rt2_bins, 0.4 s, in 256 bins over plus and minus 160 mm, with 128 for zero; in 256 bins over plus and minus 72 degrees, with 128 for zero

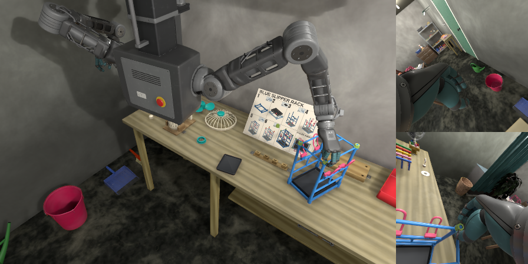R 185 -694 297, -1 -1 -100, -78 -63 1, 28, tips 15 25 124, 24 67 125, 7 69 126, -10 42 60. L 113 522 453, -1 1 -100, 95 -30 -1, 26, tips 15 -26 124, 24 -68 126, 6 -67 125, -10 -40 66. Base. Camera -733 -682 1078, 64 44 -63, 55 -84 -3

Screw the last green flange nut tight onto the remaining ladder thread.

0 129 128 128 129 128 206 177 128 128 128 128 128 128 128 128 128 128 127 132 128 128 128 128 128 128 184 128 128 128 128 128 128 128 128 128 128 128 128 128 128 128
